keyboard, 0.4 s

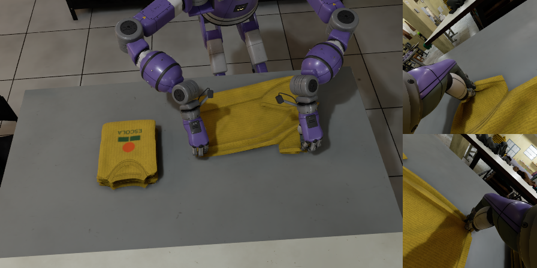R -66 1221 778, 1 100 -2, 27 -2 -96, 0, tips 14 42 125, 22 52 126, 3 50 126, -13 47 122. L 283 1221 779, 0 100 -1, -26 1 97, 0, tips 15 -39 125, 22 -51 126, 5 -50 125, -13 -47 121. Base. Camera 1237, -5 82 57, 100 6 0

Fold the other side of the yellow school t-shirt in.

R> r6 L> r10 thumb 0 -2 -1 index 0 1 -1
